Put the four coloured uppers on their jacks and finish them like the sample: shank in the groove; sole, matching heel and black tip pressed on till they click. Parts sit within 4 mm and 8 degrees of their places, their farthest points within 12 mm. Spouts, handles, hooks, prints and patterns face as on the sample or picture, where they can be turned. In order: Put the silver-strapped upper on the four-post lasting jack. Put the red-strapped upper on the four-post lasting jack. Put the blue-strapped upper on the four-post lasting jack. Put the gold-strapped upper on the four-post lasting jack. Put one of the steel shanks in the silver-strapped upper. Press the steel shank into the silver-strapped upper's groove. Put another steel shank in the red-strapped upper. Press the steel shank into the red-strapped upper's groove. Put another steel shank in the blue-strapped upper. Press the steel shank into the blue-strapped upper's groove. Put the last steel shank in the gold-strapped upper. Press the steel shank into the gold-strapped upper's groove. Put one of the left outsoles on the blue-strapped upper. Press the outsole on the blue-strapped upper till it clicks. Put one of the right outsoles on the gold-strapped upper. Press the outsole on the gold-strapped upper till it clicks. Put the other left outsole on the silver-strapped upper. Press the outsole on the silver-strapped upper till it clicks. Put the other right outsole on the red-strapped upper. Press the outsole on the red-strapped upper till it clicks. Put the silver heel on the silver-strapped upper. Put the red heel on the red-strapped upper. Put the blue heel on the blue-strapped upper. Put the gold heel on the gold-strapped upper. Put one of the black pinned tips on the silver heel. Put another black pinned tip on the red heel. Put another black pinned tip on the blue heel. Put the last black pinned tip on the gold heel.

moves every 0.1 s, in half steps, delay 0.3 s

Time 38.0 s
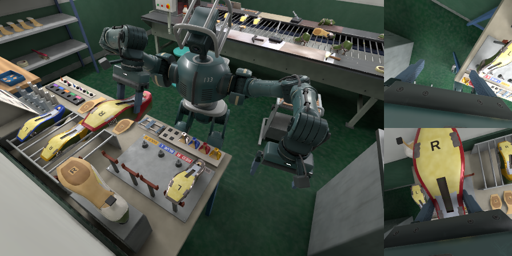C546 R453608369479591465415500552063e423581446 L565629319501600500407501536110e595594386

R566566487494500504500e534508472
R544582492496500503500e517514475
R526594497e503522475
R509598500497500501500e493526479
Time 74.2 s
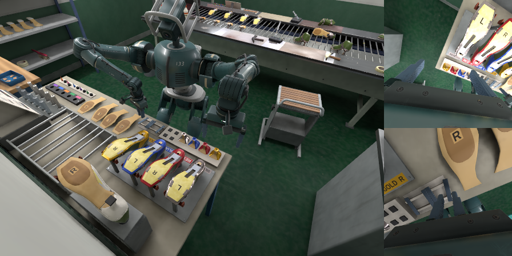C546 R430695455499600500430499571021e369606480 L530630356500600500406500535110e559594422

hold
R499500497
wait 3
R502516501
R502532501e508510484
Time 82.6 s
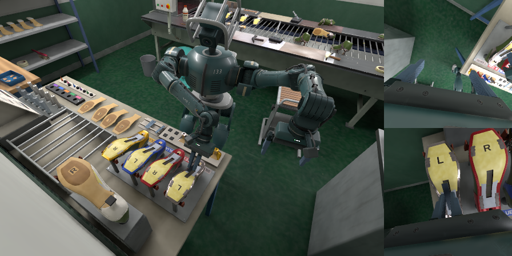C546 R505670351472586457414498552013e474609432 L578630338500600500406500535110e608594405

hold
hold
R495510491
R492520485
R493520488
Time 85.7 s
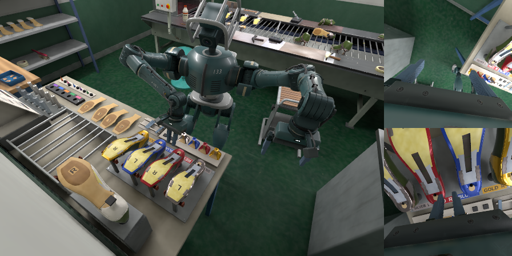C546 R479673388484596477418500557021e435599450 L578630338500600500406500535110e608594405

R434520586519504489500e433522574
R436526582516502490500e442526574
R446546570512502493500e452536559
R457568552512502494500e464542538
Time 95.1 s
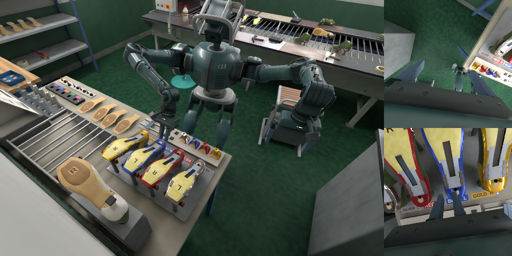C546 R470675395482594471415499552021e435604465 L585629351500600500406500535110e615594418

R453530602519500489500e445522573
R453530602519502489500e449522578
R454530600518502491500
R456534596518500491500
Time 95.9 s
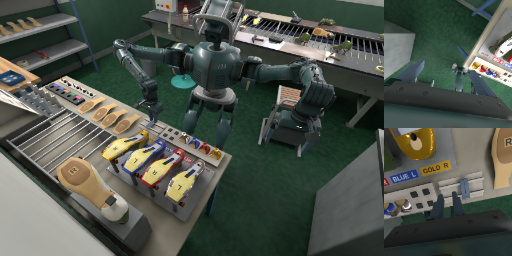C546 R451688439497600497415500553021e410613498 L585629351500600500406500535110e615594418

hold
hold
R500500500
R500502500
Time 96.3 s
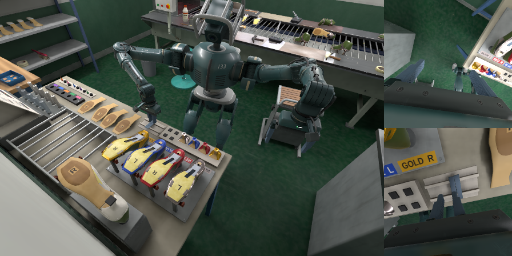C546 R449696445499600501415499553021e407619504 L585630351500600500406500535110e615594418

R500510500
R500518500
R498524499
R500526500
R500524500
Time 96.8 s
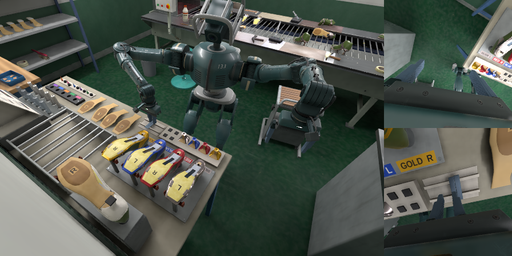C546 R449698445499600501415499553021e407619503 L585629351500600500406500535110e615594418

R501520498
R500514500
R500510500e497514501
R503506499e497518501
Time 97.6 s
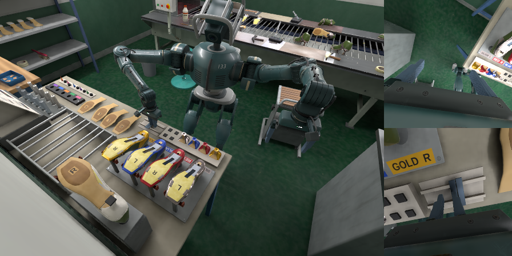C546 R449704445499600500415499553021e407624501 L585630351500600500406500535110e615594418

R515506492
R512504493
R509504495
R506498496
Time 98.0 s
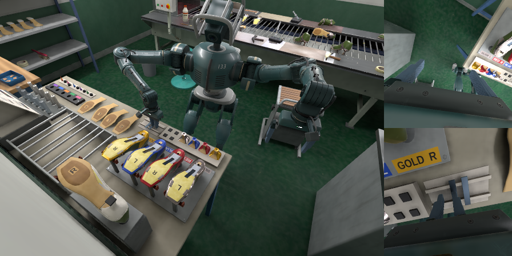C546 R452704443499600501415499553021e408624499 L585629351500600500406500535110e615594418

R503490499
R497482501
R494476504
R490474506
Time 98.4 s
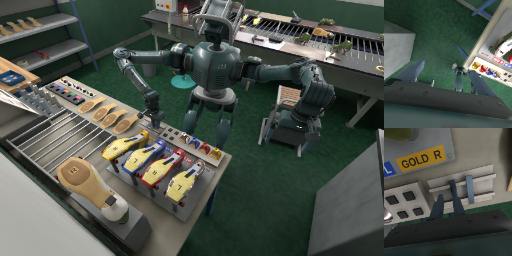C546 R453704442499600501415499553021e409624496 L585630351500600500406500535110e615594418

R489478508
R488484507
R488488506
R493494505
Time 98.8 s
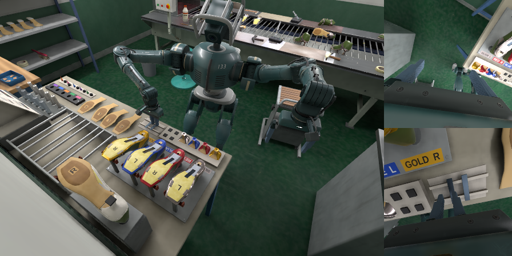C546 R452699443499600500415499553021e408622499 L585629351500600500406500535110e615594418

hold
hold
hold
R499518497500502500500
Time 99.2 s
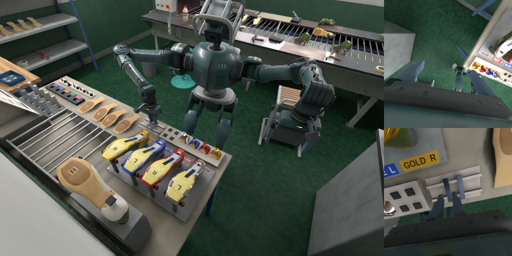C546 R450697444499600501415499553021e407622502 L585629351500600500406500535110e615594418

R497536496
R497540496
R498532499
R500516500
hold
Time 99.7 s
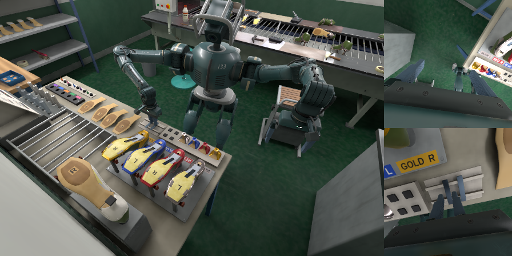C546 R450701444499600501416499554021e407624501 L585629351500600500406500535110e615594418

R500500500
hold
R500500500500500500480
hold
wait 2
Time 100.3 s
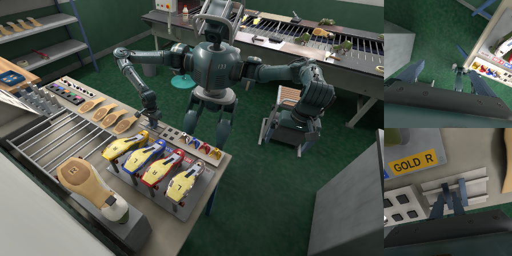C546 R450705444499600501416499554021e407625500 L585629351500600500406500535110e615594418

hold
hold
R501472498e499486506
R501444494e500474509
R504424478496500503500e505466498
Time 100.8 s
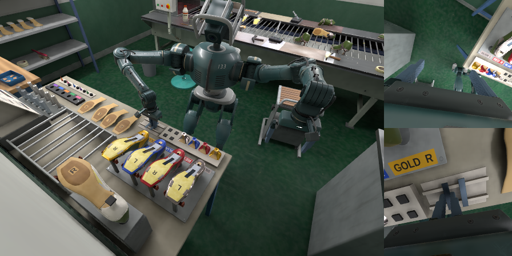C546 R450705444499600501416499554013e407625500 L585629351500600500406500535110e615594418

R507420457490500506500e513462482
R513430431484500510500
R518446413480498513500
R517454404480498513500
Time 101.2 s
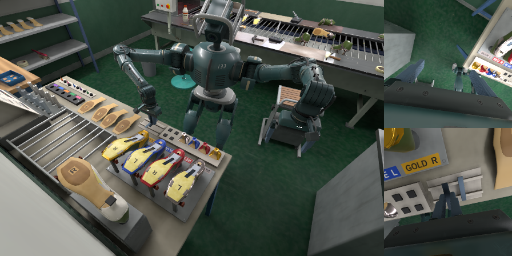C546 R450695442499600499416499554013e408621501 L585629351500600500406501535110e615594418

R517458401479498512500
R518460402478498514500
R518460402478500514500e541474442
R517460400476500513500e544474446
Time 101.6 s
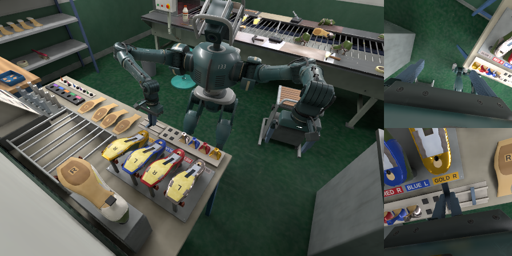C546 R453682424490599487415499553013e413614490 L585629351500600500406501535110e615594418

R517460401476498513500
R516466403478498514500
R513476404480498513500
R502504428485500508500
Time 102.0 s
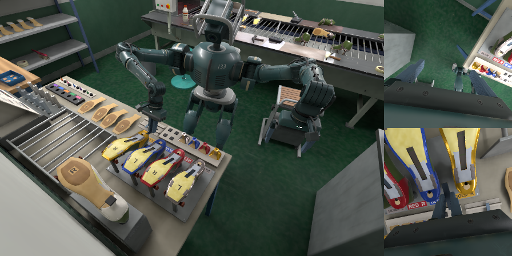C546 R457673402480593471415499553013e422608477 L585629351501600500406501535110e615594418

R492528456
R492526480
hold
hold
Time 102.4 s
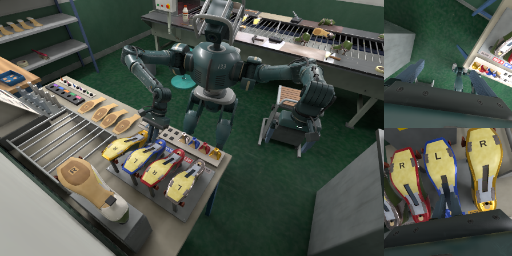C546 R459668383472586458415498552013e431608467 L585630351500600500406500535110e615594418

hold
R494510495e504500497
R489520486e505506494
R491518487
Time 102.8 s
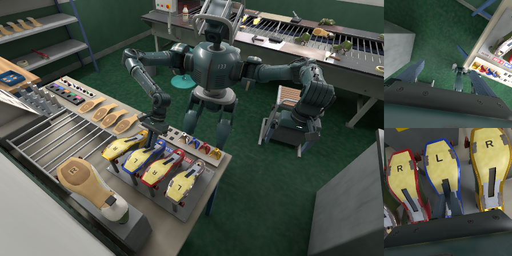C546 R458672380472586457415499552013e431611465 L585629351500600500406500535110e615594418

R495514491
R497512496
R497512496
R497506496
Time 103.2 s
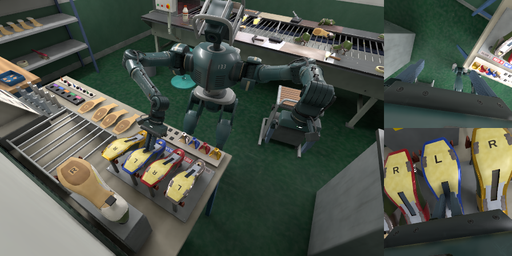C546 R456675378472586457415499552013e432612464 L585630351500600500406500535110e615594418

hold
hold
R498502499500500500510
R500502500500500500508
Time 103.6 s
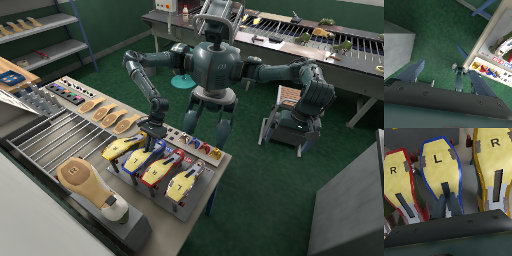C546 R456676378472586457415499552013e432613463 L585629351500600500406500535110e615594418

R502500501
hold
R500500500
hold
hold
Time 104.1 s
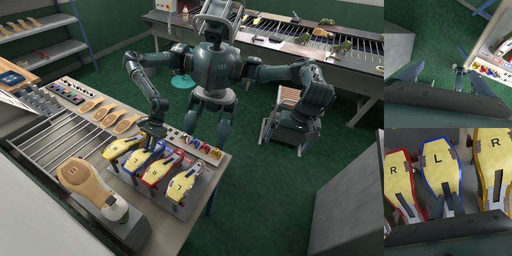C546 R456676378472586457415499552021e432613463 L585630351500600500406500535110e615594418

hold
R506478516
R512458535503500499500
R504468564509500495500
R490492589515500492500e457484552
R478514600520500487500e451494561
R473528602520500487500
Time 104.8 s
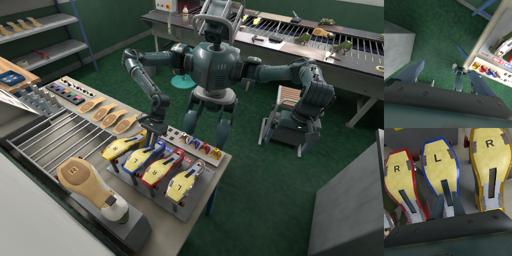C546 R458672381473586458415499552021e431610466 L585630351500600500406500535110e615594418

R470534603521500488500
R471534601521500488500
R473532602522500486500
R473534602522500486500e463522571
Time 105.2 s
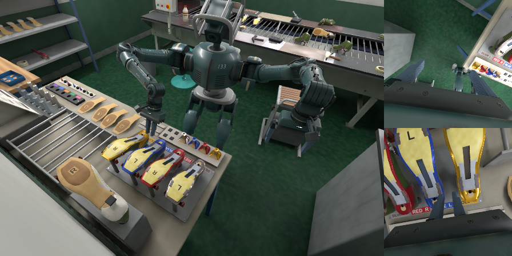C546 R454673402480593469415499552021e421609479 L585630351500600500406500535110e615594418

R473532602521500488500e469520574
R471532601521500488500e472526576
R472536600521500488500e477530575
R474542590519500489500
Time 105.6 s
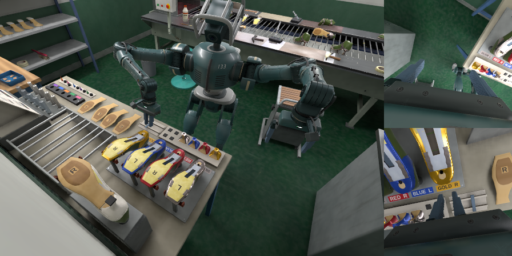C546 R448680424489598483415500552021e411614494 L585629351500600500406500535110e615594418

R486550557512500493500
R495550524
R497532505
R499510502502500501500
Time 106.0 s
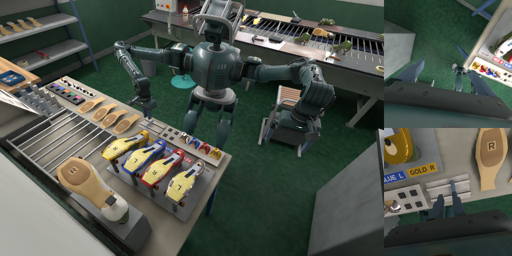C546 R443688445498600498414500552021e406621511 L585630351500600500406500535110e615594418

hold
hold
hold
hold
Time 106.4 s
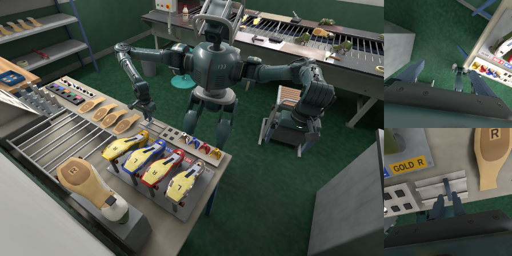C546 R442695449500600501414499552021e406624512 L585629351500600500406500535110e615594418

R499500497
hold
hold
hold
R500516500
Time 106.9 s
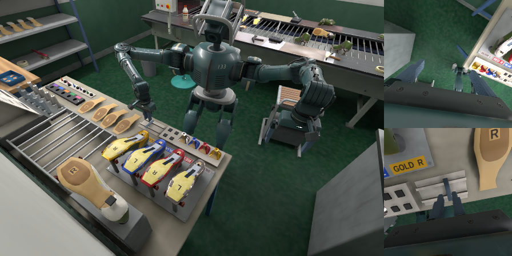C546 R442695448499600501414499552021e406623512 L585629351500600500406500535110e615594418

R500532500
R500536500
R500532500
R500526500
R500522500
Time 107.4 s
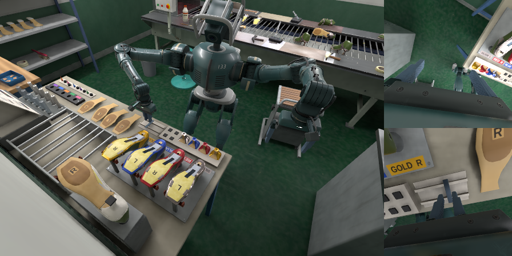C546 R442698448499600501414499552021e406624511 L585629351500600500406500535110e615594418

hold
R500504500
hold
hold
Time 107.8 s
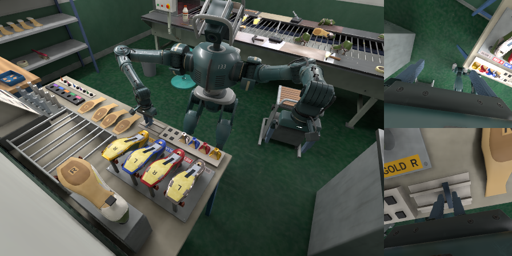C546 R442704448499600501414499552021e405626510 L585629351500600500406500535110e615594418

R500500500500500500480
hold
hold
hold
hold
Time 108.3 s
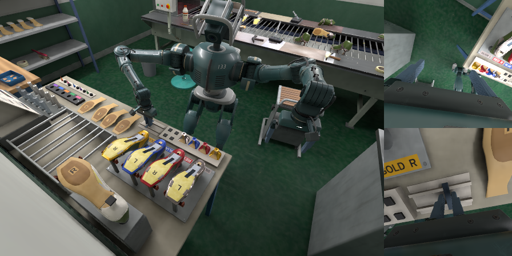C546 R442705448499600501414499552014e405626509 L585629351500600500406500535110e615594418

hold
R499472497
R500444491497500501500
R498430468491500505500e505470494
R496428440486500511500
R493434419480500513500
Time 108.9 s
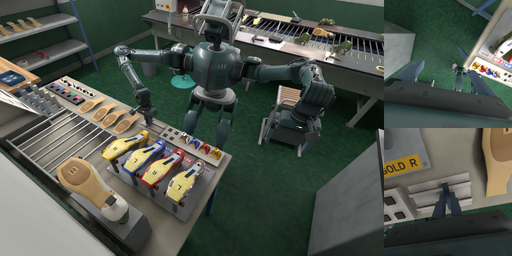C546 R442703448499600501414499552013e405626510 L585630351501600500406501535110e615594418

R492442412476500513500
R490446406475500515500
R491446404474500516500e521468452
R491444404474500516500
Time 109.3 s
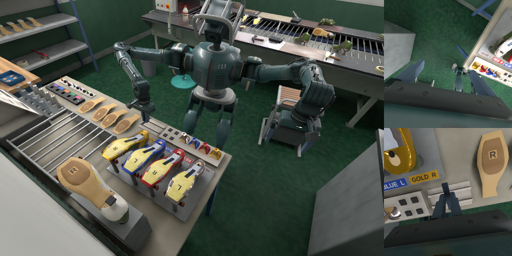C546 R441688436493599491414499552013e407619506 L585630351500600500406500535110e615594418

R490444406473500514500
R488450405473500514500
R486462409478500514500
R487494431484500510500e517496464
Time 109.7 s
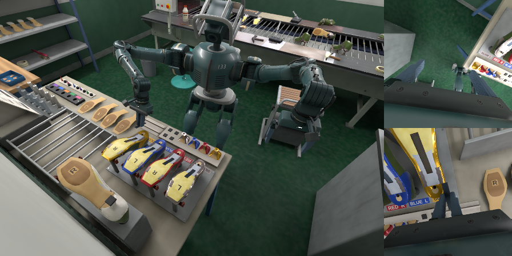C546 R438676416481594473415498552013e411613495 L585630351500600500406501535110e615594418

R488522456
R492524480
hold
hold
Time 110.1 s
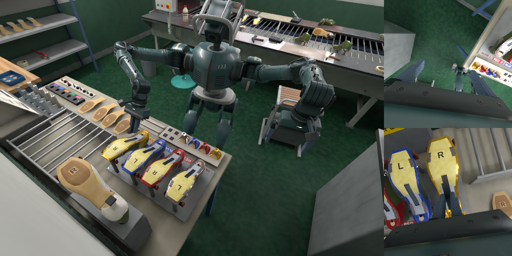C546 R436668397473587459415498552013e416611486 L585630351500600500406501535110e615594418

hold
hold
hold
R499500502
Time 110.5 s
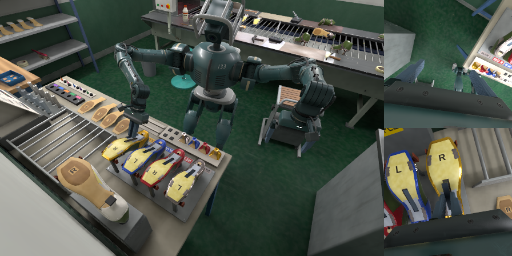C546 R435671395473586457415499552013e416612485 L585629351500600500406501535110e615594418

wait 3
R495510493
R491520487
R491522487
R495514491
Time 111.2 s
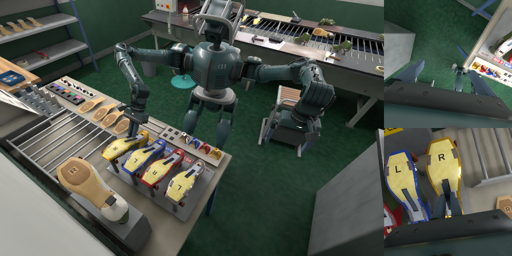C546 R434672395473586458415499552013e416612485 L585629351500600500406500535110e615594418

R496510494
R495510496
hold
hold
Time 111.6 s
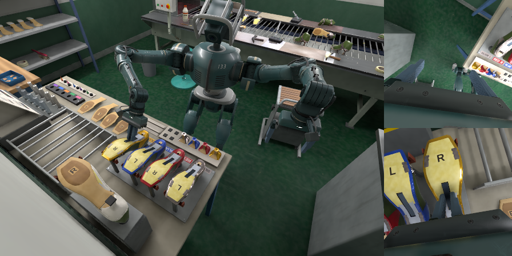C546 R433676392473586458415499552013e416614483 L585629351500600500406500535110e615594418

hold
R500504500500500500510
R502502501500500500508
hold
hold
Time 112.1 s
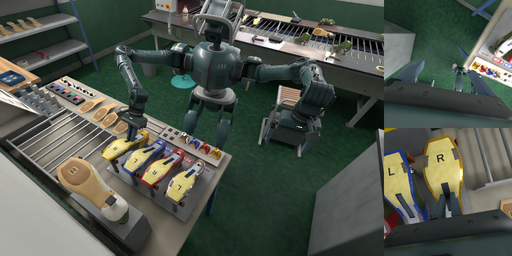C546 R432676392473586458415499552013e416615483 L585629351500600500406500535110e615594418

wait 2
R506478514500500500540
R508458533500500500540
R490460557503500499540e479486552
R467482577505500498535e471494575
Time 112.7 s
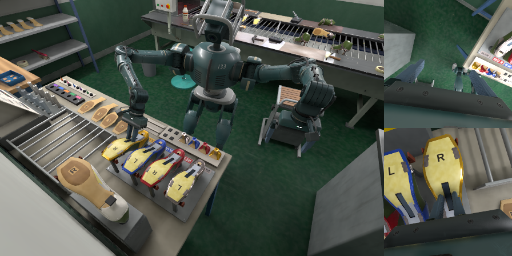C546 R433676392473586457415499552021e416615483 L585629351500600500406500535110e615594418

R450504585506500496500
R443516586506500496500
R439520584506500496500
R440520582506500496500
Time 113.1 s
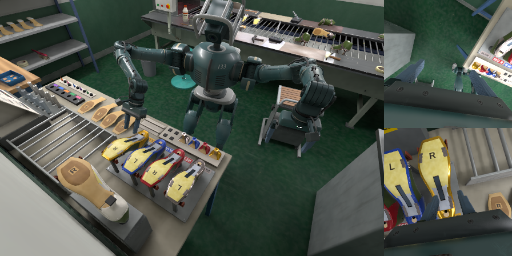C546 R430669404473587459415498552050e412612494 L585630351500600500406500535110e615594418

R441522585506500496500
R441522585506500496500
R439520584506500496500
R439520584506500496500
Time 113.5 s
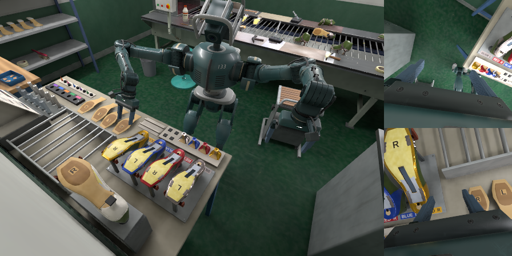C546 R418673422476590463414499552067e406620514 L585629351500600500406500535110e615594418

R439520584506500496500
R441520585508500497500
R441520585508502497500
R441520585506502496500e528548562
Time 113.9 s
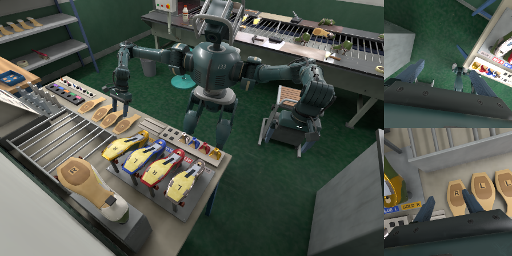C546 R405678441479592466414500551067e406630534 L585629351500600500406500535110e615594418

R441522585506500496500
R442522583506500496500
R441522585508500497500
R439520584506500496500
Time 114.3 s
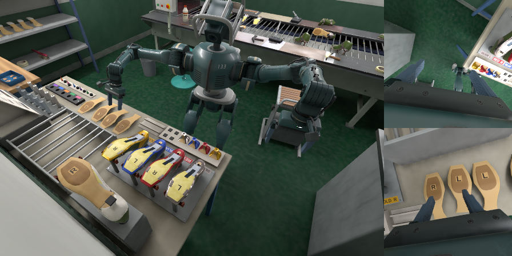C546 R392682460482594471414500552067e411641550 L585629351500600500406500535110e615594418

R443526581505500498500e526528533
R448534575505500498500
R466542548
R485546522503500499500
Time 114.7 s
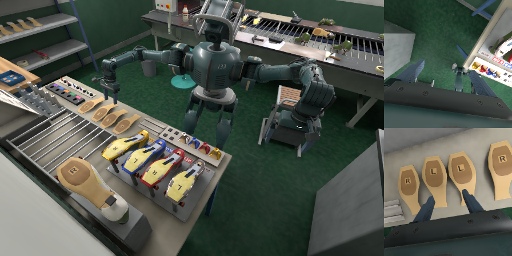C546 R380687478485596475414500551067e418648560 L585630351500600500406500535110e615594418

R496530505
R500510500
hold
R500500500
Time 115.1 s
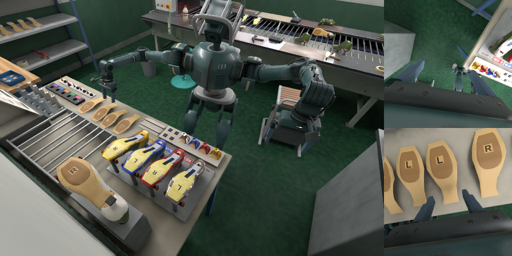C546 R372695490487597477414500551067e421651564 L585629351500600500406500535110e615594418

R500504500
R500518500
R500530500
R500534500e501508498
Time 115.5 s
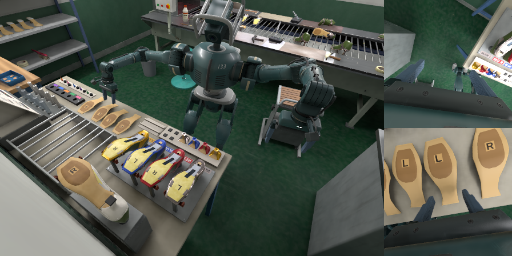C546 R372697490487597478414500551067e421651564 L585629351500600500406500535110e615594418

R500532500
R498526499499502502500
R500522500
R502514501
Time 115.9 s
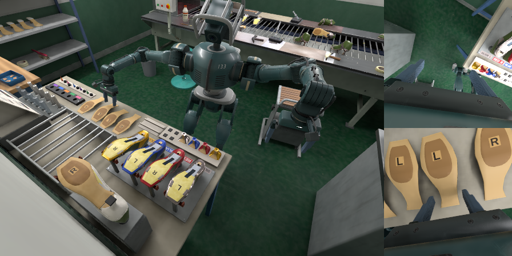C546 R372702490487597478414500551067e421651564 L585629351500600500406500535110e615594418

hold
hold
hold
R500498500500500500473
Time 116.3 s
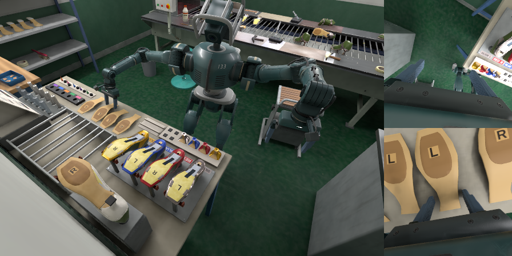C546 R372707490486597478414499552067e422652565 L585629351500600500406500535110e615594418

hold
R500500500
hold
hold
hold
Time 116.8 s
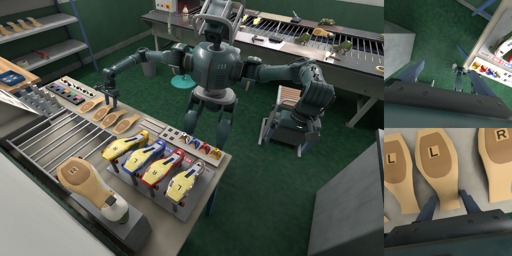C546 R372707490486597478414499552056e422652565 L585629351500600500406500535110e615594418

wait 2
R500474500
R501444498
R510420489e493494492
R520410476499500502500e489496486
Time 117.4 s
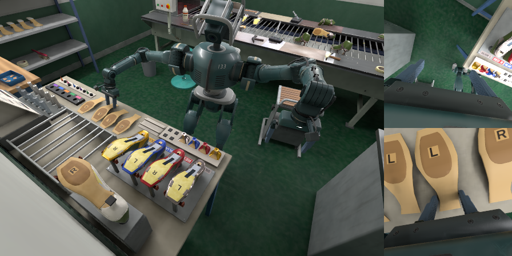C546 R372706490486597478414499552052e422652565 L585630351500600500406501535110e615594418

R533418458496500503500
R547436440
R557458428496500503500
R562476421495500502500
